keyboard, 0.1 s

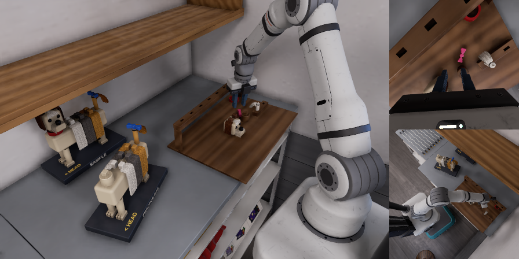R 171 610 995, -3 99 10, 93 -1 36, 31. Base. Camera 699, -1 60 80, 100 2 0

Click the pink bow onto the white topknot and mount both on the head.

> d2 f6 w7 e4
